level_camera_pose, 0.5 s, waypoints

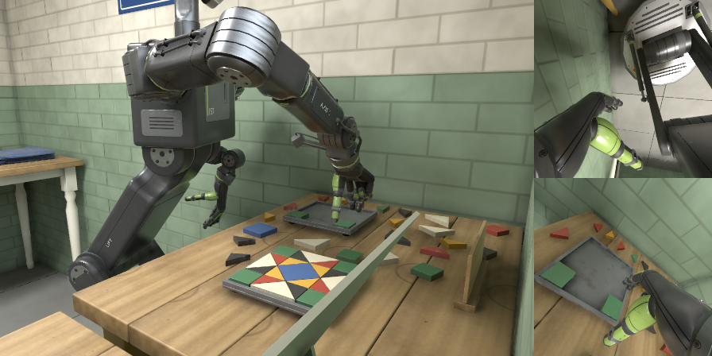R 188 260 855, 0 100 0, 57 0 82, 96, tips 16 -11 123, 22 103 125, 5 99 126, -10 40 66, -22 39 59. L -233 380 1230, -89 46 1, -45 -87 -21, 96, tips 15 12 123, 21 -106 124, 4 -106 125, -13 -107 122, -28 -104 102. Base. Camera 1135, 0 21 98, 100 0 0
R547565464500600500557500582096t500500500i500500500m500500500r500500500l500500500 L442595557411546501455413479096t500500500i500500500m500500500r500500500l500500500 B500500500

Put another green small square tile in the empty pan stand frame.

R549565460500600500559500581075t499514501i502486501m502493500
